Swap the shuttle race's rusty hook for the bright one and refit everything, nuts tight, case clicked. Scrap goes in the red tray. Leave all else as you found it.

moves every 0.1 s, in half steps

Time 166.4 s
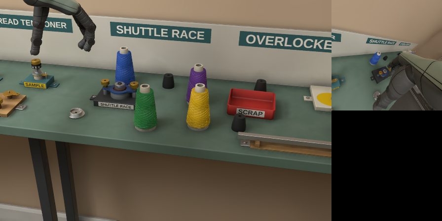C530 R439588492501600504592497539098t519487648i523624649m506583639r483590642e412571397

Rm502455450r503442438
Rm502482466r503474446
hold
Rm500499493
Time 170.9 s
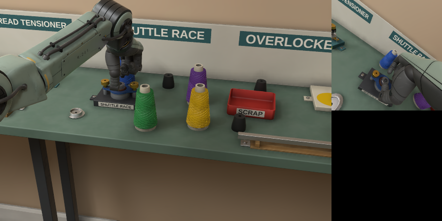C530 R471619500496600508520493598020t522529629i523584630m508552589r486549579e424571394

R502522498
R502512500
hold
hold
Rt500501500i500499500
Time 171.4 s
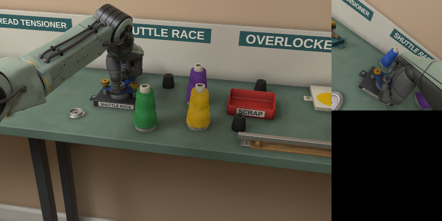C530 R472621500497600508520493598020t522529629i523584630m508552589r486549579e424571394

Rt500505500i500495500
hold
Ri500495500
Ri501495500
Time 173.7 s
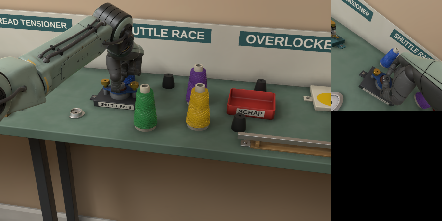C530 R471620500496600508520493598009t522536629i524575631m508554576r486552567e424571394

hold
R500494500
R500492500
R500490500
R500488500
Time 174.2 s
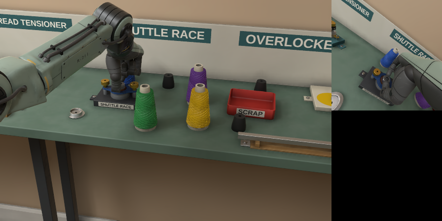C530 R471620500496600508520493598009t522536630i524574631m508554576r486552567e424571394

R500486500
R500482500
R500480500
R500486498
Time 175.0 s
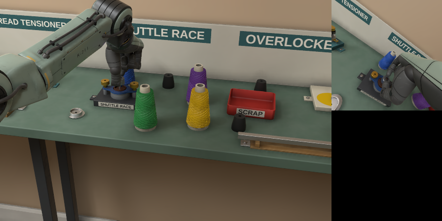C530 R472616500497600508520493598009t522536630i524574631m508554576r486552567e424571394

R498486498
R498488500
R500490500
hold
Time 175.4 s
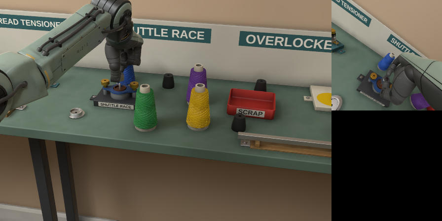C530 R471613500497600508520493598009t522536630i524574631m508554576r486552567e424570394

hold
hold
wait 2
R496492502t503525485i505476484
R489484509t503521487i504480487m500500499
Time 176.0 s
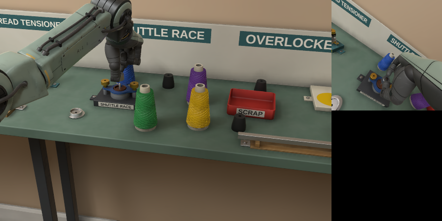C530 R471612500497600508520493598009t522536630i524574631m508554576r486552567e424570394

R471482520t502517490i503483490
R456486529t502514492i501486491
R439492542t502512494i501487493
R427498549t501511495i502489494
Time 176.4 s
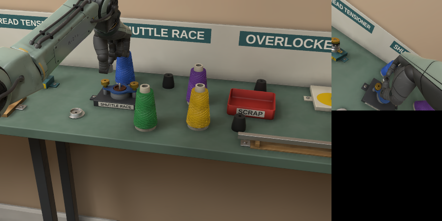C530 R462609507497600508520493598009t523536629i524574631m508554575r486552567e423570397

R429512547t501510495
R437530543i502490494
R452546534t501509496i502491495m500500501
R469558520
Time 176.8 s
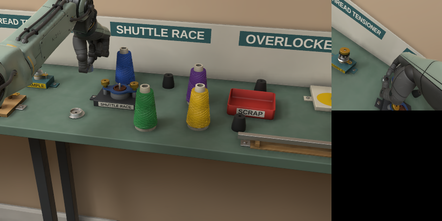C530 R448616516497600508520493598009t523536629i524574631m508554575r486552567e420570401

R483558511
R492550505
R498538500t500508496
R502528498
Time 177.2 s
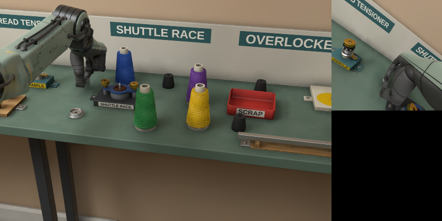C530 R445627518497600508520493598009t523536629i524574631m508554576r486552567e420569401

R502522498
R500516500
R500508500
R500506500
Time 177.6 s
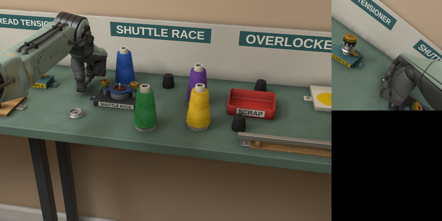C530 R446630518497600509520492598009t523536629i524574631m508554576r486552567e420569401

hold
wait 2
Rt500504498i500495498
Rt500500501i500499500
Rt500499500i500501500
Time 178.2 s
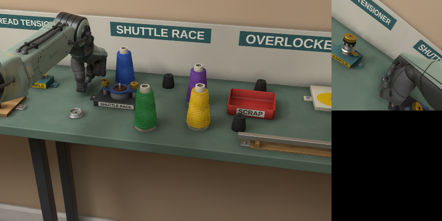C530 R446630518497600509520492598009t523536629i524575631m508554576r486552567e420569401

hold
Rt500499500i500502500
Rt500498500
Rt500494500i499506500m500500501r500500501
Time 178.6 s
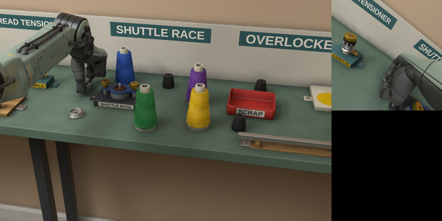C530 R446630518497600508520493598012t523535629i524577630m508554576r486552567e420569401

Rt500490500i499511500m500499506r500498506
Rt499490501i498512500m500498509r500497508
Rt499494500m500498509r500497508
Rm500500507r500499506
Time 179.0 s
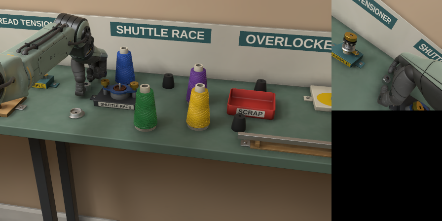C530 R446630518497600508520493598028t522523629i522589631m508552585r486548575e420569401

Rr500500504
R500494500
R500486500i500499500m500500501
R500476500m500500501r500500501
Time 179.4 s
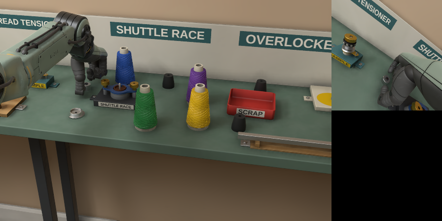C530 R446629518497600508520493598029t522523628i522590631m508552589r486548579e420569401

R500464500
R500462500
R500472500
R500484500
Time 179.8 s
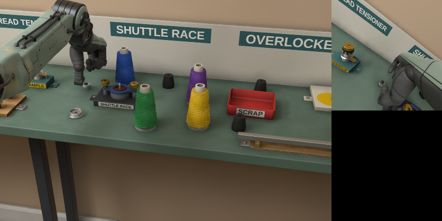C530 R446622518497600508520493598029t522523628i522589631m508552589r486548580e420570401

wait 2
R500500500
hold
Rt500500501i499502502
Rt501495510i498509511
Rt502483518i498522518
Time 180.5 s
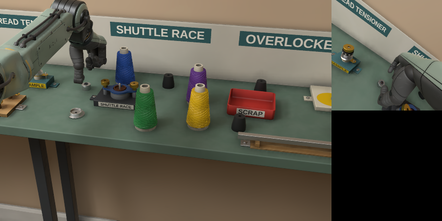C530 R446621518497600508520493598032t522522632i521593635m508552589r486548580e420570401

Rt501471517i499527514
Rt498473508i500520506
Rt497484501i501511500
Rt497493499i500505499
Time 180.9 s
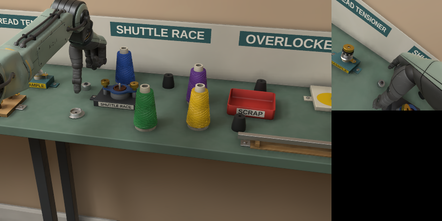C530 R446621518497600508520493598078t521491648i520623649m508552589r486548580e420570401

Rt498496499
hold
Rt500506501i500497501
R500498500t500511501i500493501
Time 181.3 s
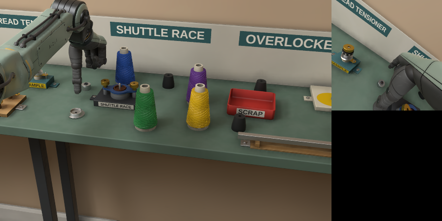C530 R446621518497600508520493598081t519489648i519624649m508552589r486548580e420570401

R500496500t500513501i500490501
R500492500t500511500i500490500
R500490500t500510500i500490500
R502488500t500510500i500490500
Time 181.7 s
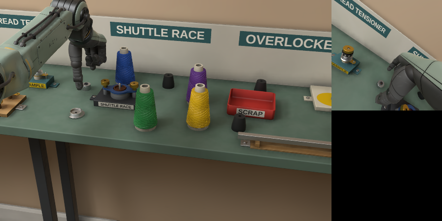C530 R446619518497600508520493598058t519504649i520610650m508552589r486548580e420569401

R502484498t500511500i500490500
R502480498t500511500i500490500
R504480496t500510500i500490500
R508480495498500500500t500510500i500489500
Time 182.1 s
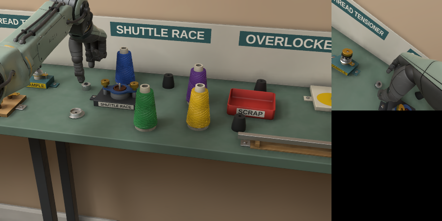C530 R446615517497600508520493598038t519518649i520597650m508552589r486548580e420570401

R510478493t500509500i500489500
R509480491498500500500t500509500i500489500
R511482489t500499500i500498500
R515484485498500498500t501514497i502485497m500500498r500500498
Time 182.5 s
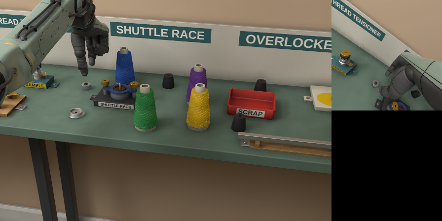C530 R448611515497600507520494598023t519527649i520585650m508552589r486548580e421569401

R519488485t500501500i500498500m500500501r501500500
R521492482496500500500t500502501i500498501m500500501r500500501
R523494480496500500500t500506499i500494499m500500501r500500501
R524496478496500498500t500499500i500501500
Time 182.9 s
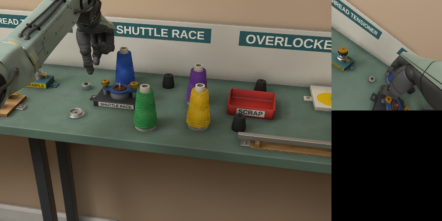C530 R453609511497600505520496598014t520532649i520579650m508552590r486548580e421570400

R524498478t500499500i500502500
R523498478496500498500
R521500480
R521502482498500498500
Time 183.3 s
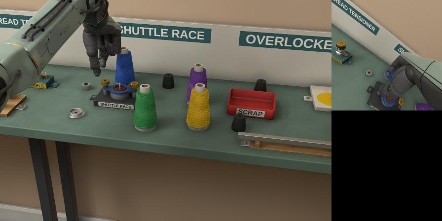C530 R458608506498600503520498598016t519531648i521581650m508552589r486548580e422570398

R519500485496500498500
R515500487
R515500489
R513500489
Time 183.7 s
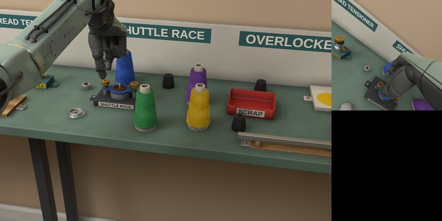C530 R462609503499600501520499598016t519531648i521581650m508552589r486548580e423570397

R509498491498500498500
R508500493
R506500496
R504500496
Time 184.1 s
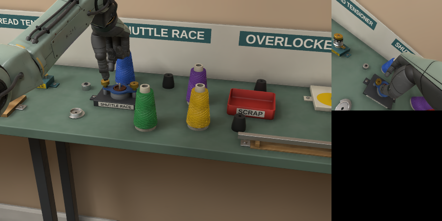C530 R464609501500600500520500598016t519531648i521581650m508552589r486548580e423570397

R504500498
hold
hold
hold
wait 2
